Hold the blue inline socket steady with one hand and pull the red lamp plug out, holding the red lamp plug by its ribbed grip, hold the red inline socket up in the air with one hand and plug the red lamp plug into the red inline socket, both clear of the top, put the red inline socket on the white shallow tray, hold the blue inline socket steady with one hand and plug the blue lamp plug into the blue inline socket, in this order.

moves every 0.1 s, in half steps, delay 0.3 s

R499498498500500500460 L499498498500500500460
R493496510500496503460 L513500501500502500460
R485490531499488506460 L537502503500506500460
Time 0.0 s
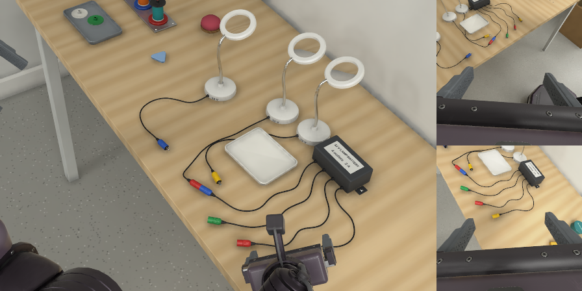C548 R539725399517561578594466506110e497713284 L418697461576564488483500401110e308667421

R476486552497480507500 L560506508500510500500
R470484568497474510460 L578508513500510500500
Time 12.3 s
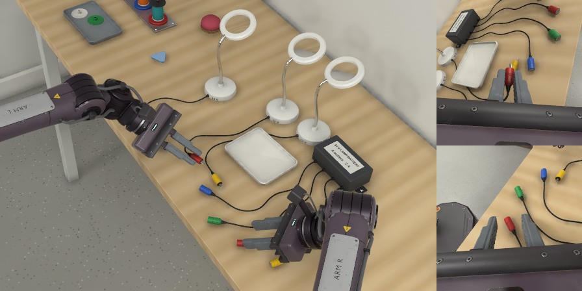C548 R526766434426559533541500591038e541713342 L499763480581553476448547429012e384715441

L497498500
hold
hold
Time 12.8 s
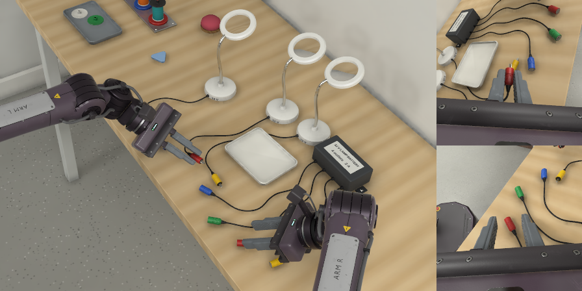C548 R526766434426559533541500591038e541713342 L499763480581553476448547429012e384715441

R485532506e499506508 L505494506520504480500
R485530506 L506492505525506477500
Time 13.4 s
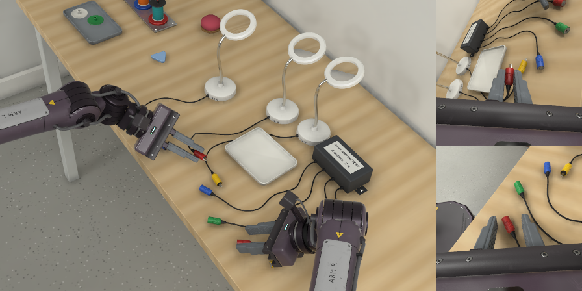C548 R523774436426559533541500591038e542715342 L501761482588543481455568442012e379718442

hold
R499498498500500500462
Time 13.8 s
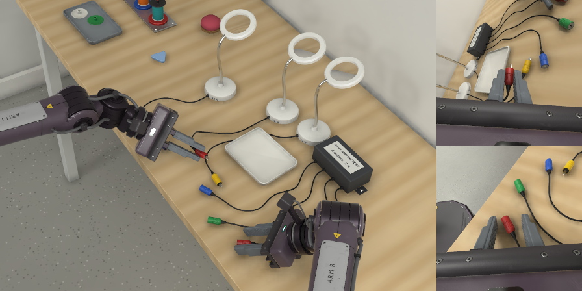C548 R523775436427560532541500591038e542715343 L501761482589541482456571445012e378719442

R496498498
L498496497502500499500
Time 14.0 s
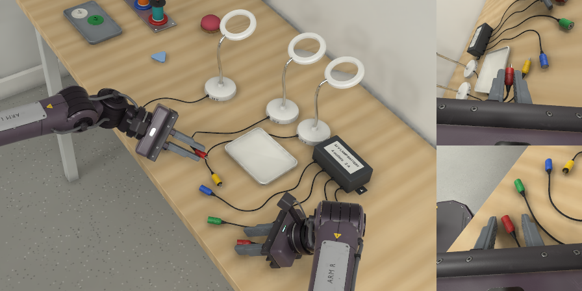C548 R523775436427560532540500591037e541715343 L501761482589541482456571444012e378719442

hold
R497486500 L499496498503500498500
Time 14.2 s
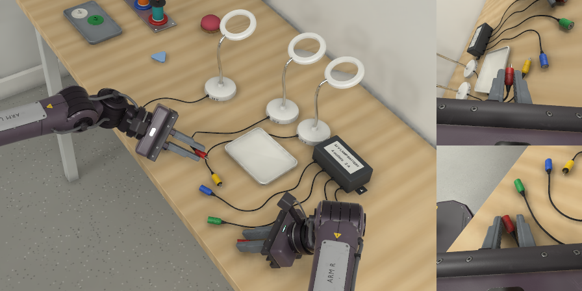C548 R523775436427560532540500591013e541715343 L501761482589541482456571444012e378719442

R498466501 L502496499507502493500
R499450516497504502500 L503496498512502489500
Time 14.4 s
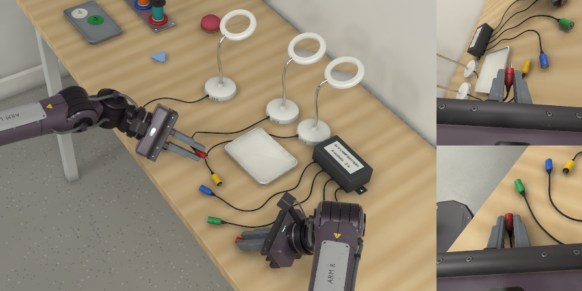C548 R523775436427560532540500591013e542715343 L501761482590541483457571445012e378719442

R494448536489510508500 L504496499515502487500
R490456554482516513500 L507494500518504484500
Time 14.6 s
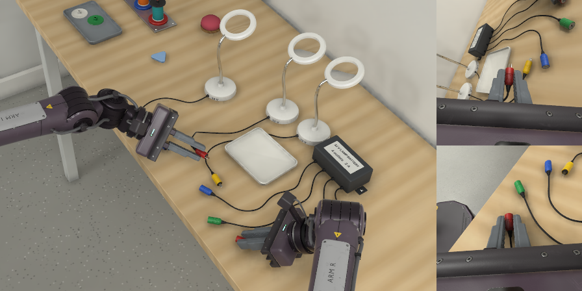C548 R523771436427560532541500591013e541714343 L502761482590539483458574447012e378719443

R488472563479518515500 L510494500518504484500
R488482563477520516500 L509494499517502483500e512512499
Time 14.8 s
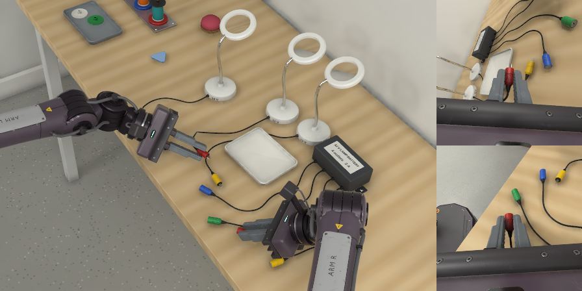C548 R523765440426559533544505590013e540712347 L503760482592536484461579452012e377721443

R488486563477520516500 L508494497517502483500e510508497
R488486563479520515500 L506490495520504483500e515508497
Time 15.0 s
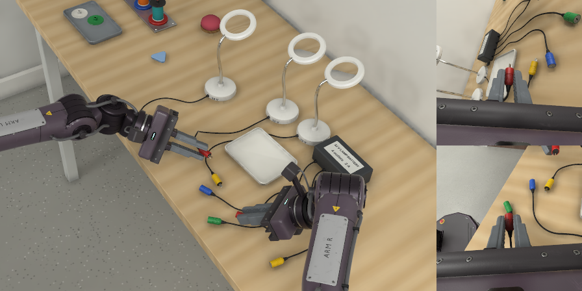C548 R522762447425557533549515586013e538711354 L504760483594531485465584458012e378722443

R487484564479520515500 L508492497520504483500e519512496
R487486564479522515500 L509494499518504484500e521520495
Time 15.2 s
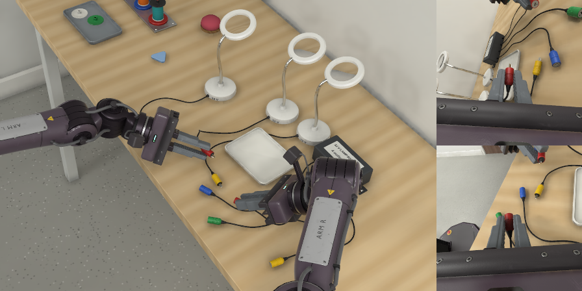C548 R521761455424555534554526580013e535711362 L505759483596526486471589464012e378722443

R487486564479522515500 L508494497518504484500e524522492
R484488553481516511500 L505494496515502484500e524520492
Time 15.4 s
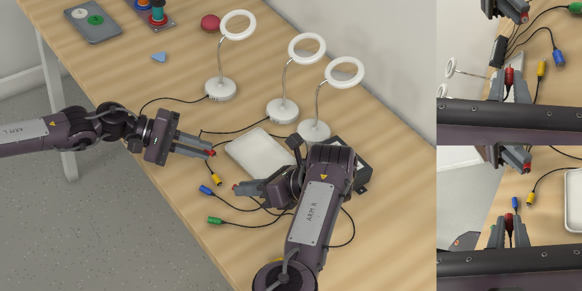C548 R520760462423553535558536573013e530710371 L507759482597521487476593472012e379723442

R480492537489508505500 L503492498513502488500
R482494520497504502500 L502494496507502493500
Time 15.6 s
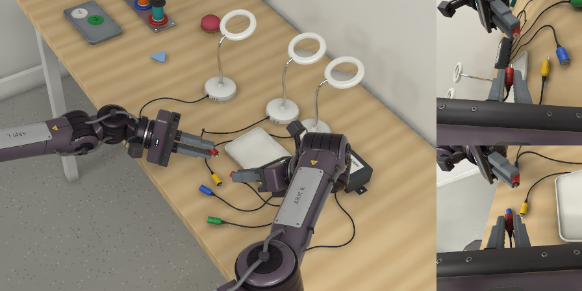C548 R519758469423552537561546564013e523710379 L508758482598516486481596479012e381725442

R491498504
hold
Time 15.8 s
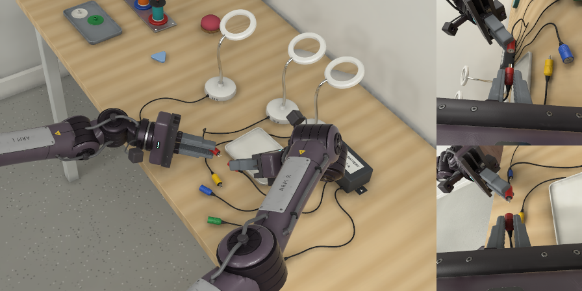C548 R517757474422552536562551560013e519711384 L508758483598512487485598484012e382726441

R495498496
hold
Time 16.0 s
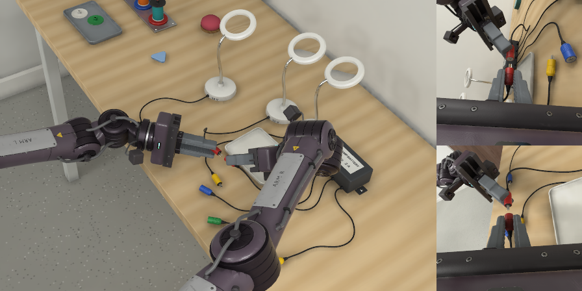C548 R517757475422551537562551559013e518711384 L509758482598511486487598485012e383727441

L496498498503498498500
L498496497508498494500
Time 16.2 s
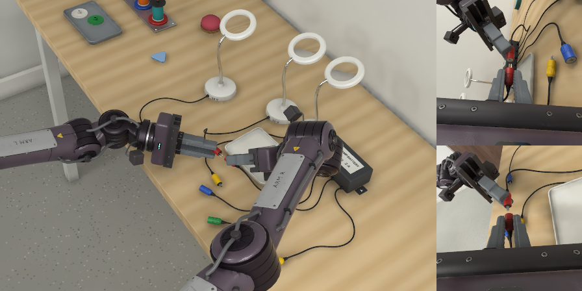C548 R517757475422551537562551559013e518712384 L509758482598511486487598485012e383727441

L499496496511496492500
L501496494513494488500
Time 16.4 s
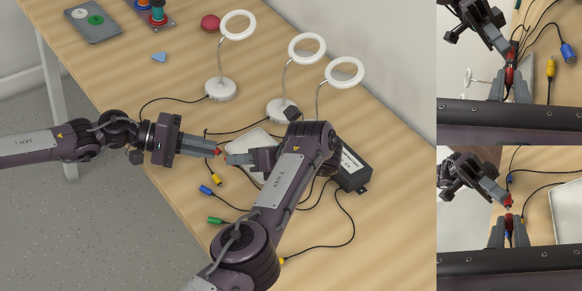C548 R517757475422551537562551560013e518711384 L509758482599511487487598485012e383727441

L501496494513496488500
L503496493
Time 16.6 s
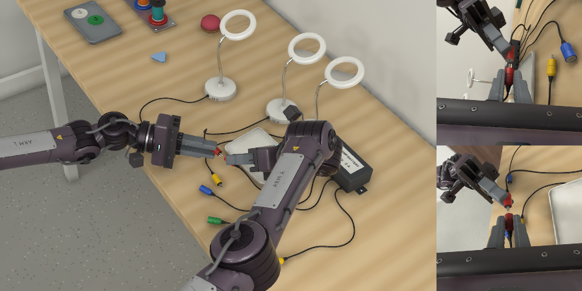C548 R517757475422551537562551560013e518711384 L509758482599508489491599489012e382727441

L501498494503498498500
hold
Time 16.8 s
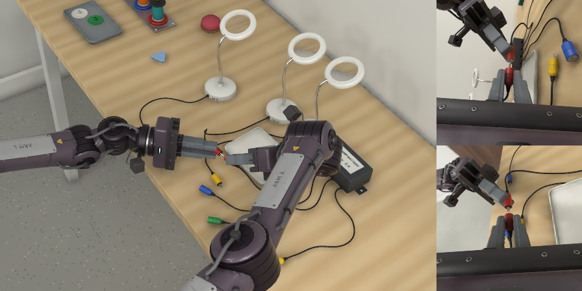C548 R517757475422551537562551560013e518711384 L509758482599504491495600494012e382728441

hold
hold
